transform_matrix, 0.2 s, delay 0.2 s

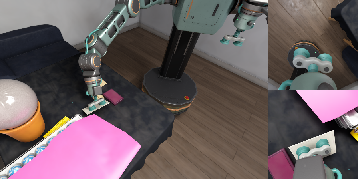R 771 -477 26, 53 24 -81, 61 -77 18, 0. L 585 -4 303, 0 0 -100, 0 -100 0, 40. Camera 1123 -316 544, -69 -3 -73, -13 99 9
right matrix: 0.584 0.614 0.531 0.771 0.593 -0.769 0.237 -0.477 0.554 0.177 -0.813 0.026; gripper: 0.000
left matrix: 1.000 0.001 0.000 0.585 0.001 -1.000 0.000 -0.004 0.000 0.000 -1.000 0.303; gripper: 0.040

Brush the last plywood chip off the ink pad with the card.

right matrix: 0.686 0.454 0.568 0.760 0.474 -0.872 0.124 -0.505 0.552 0.184 -0.813 0.026
